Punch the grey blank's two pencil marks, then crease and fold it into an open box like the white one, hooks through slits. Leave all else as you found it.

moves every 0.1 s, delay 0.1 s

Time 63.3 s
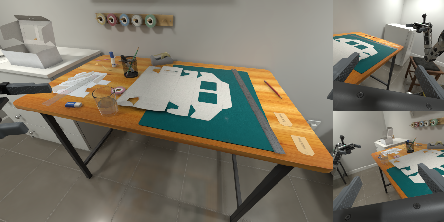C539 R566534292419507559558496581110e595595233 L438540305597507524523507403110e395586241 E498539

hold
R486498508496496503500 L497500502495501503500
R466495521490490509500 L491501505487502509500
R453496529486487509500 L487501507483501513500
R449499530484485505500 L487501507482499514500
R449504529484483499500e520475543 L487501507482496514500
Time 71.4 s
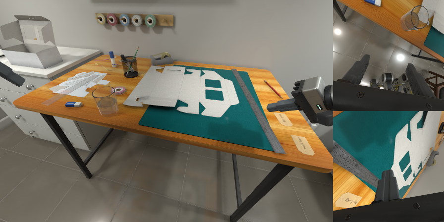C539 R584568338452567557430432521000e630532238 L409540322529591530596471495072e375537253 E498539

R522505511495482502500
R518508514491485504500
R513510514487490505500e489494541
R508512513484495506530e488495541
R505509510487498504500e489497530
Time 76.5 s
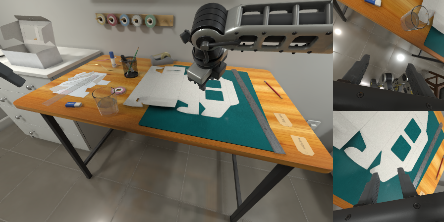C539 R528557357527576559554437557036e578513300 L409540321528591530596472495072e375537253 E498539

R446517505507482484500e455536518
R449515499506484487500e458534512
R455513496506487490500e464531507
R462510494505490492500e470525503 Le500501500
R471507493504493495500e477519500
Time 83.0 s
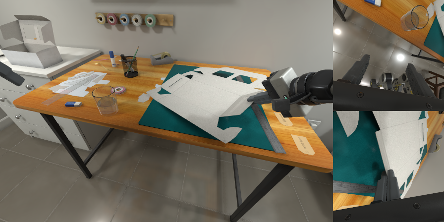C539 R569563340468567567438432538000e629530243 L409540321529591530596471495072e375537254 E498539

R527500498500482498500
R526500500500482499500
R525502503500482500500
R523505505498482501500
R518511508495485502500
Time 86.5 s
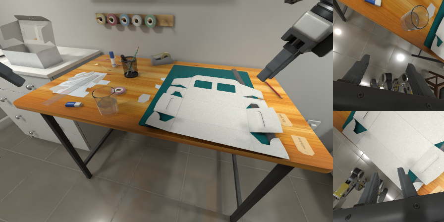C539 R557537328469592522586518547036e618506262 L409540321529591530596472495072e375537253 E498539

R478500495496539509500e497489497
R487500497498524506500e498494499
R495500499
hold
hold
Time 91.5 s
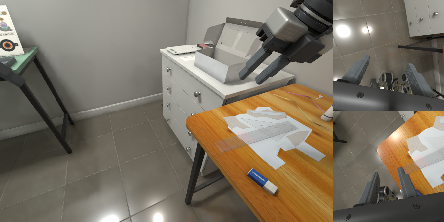C539 R550538327472591531596528504036e617503262 L409540321529591530596471495072e375537253 E498539

hold
hold
hold
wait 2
B501500496
B501500489
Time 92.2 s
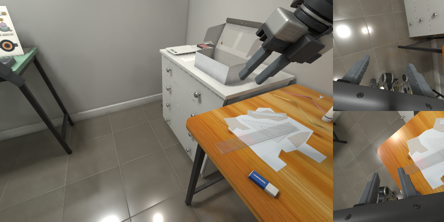C539 R550537327472591531596528504036e617503262 L409540322529591530596472495072e375537254 E498539

B503500481
B504500473
L501500501 B505500465
R501500500 B506500458
B508500452
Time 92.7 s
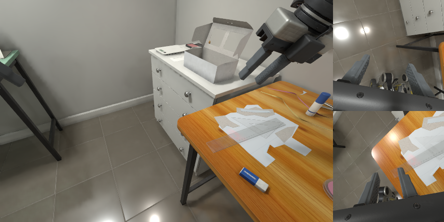C539 R550537327472591531596528504036e618503260 L409540322529591530596471495072e375537256 E498539

B509499446
B509499440
R501500499 L501500500 B509499434
B510500430
B511500426
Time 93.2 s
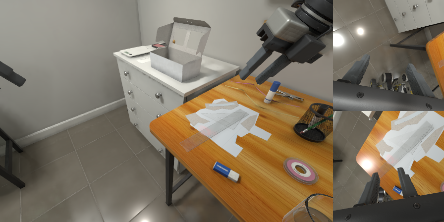C539 R550537326472591531596528504036e619503259 L409540322529591530596471495072e376537258 E498539

L500500501 B512499423
B512499420
B512499419
B513499418
B513499418
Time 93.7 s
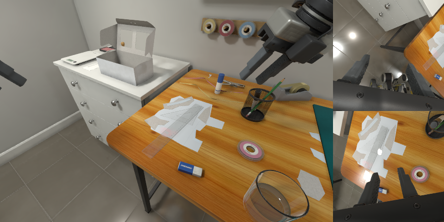C539 R550537326472591531596528504036e619503259 L409540322529591530596471495072e376537259 E498539

B512499418
B512499419
B512499421
B511499424
B511499428
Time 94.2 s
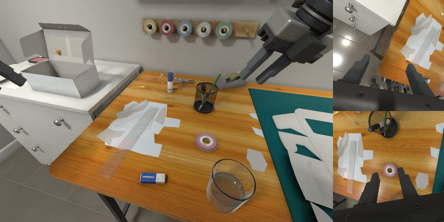C539 R550537326472591531596528504036e619503259 L409540322529591530596471495072e376537258 E498539

B510500433
B509500438
B508499443
R500500500 B508499448
B507500455
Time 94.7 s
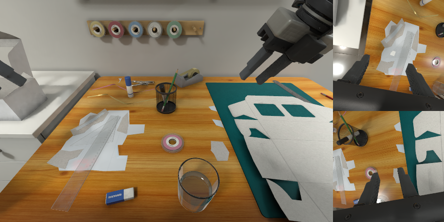C539 R550537326472591531596528504036e618503260 L409540322529591530596472495072e375537257 E498539

R499500500 L499500499 B506500462
R499500500 B505500470
B503500477
B502500485
R499500500 L499500499 B501500493
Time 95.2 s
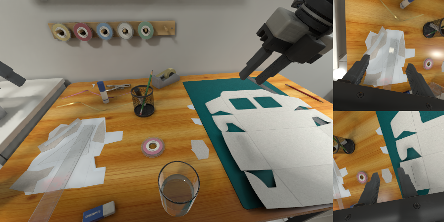C539 R550538327472591531596528504036e618503261 L409540322529591530596472495072e375537254 E498539

B501500498
B500500498
B500500497
B501500495
B501500494
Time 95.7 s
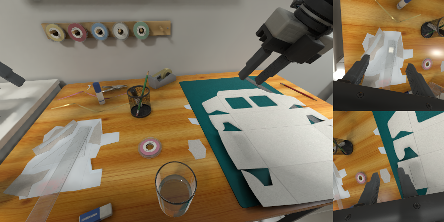C539 R550538327472591531596528504036e617503262 L409540322529591530596472495072e375537254 E498539

B501500492
B501500491
B502500489
B502500488
B502500487
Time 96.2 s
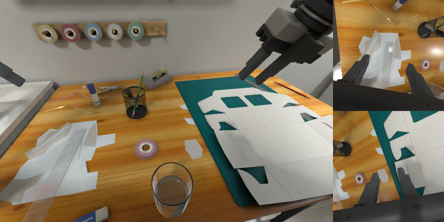C539 R550538327472591531596528504036e618503262 L409540322529591530596472495072e375537254 E498539

B502500487
B502500486
B502500485
B503500484
B503500483
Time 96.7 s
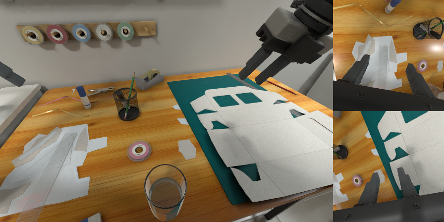C539 R550538327472591531596528504036e618503262 L409540322529591530596472495072e375537254 E498539

B503500483
B502500483
B502500482
B503500482
B503500483
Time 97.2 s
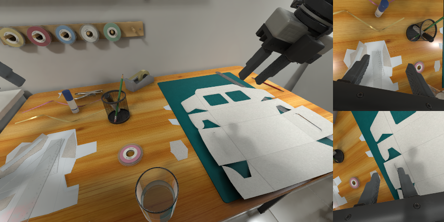C539 R550538327472591531596528504036e618503262 L409540322529591530596472495072e375537254 E498539

B503500483
B502500483
B502500484
B502500484
B502500485
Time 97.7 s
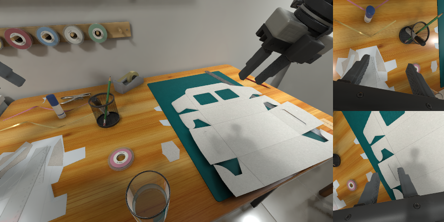C539 R550538327472591531596528504036e618503261 L409540322529591530596472495072e375537254 E498539

B502500486
B502500487
B502500488
B502500489
B502500491
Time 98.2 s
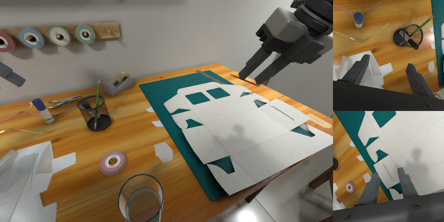C539 R550538327472591531596528504036e617503262 L409540322529591530596472495072e375537254 E498539

B501500492
B501500493
B501500494
B501500496
hold
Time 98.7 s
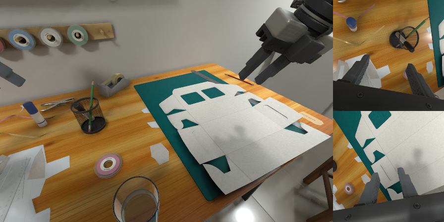C539 R550538327472591531596528504036e617503262 L409540322529591530596472495072e375537253 E498539

hold
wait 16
E503500
E521502
E551504
E580507
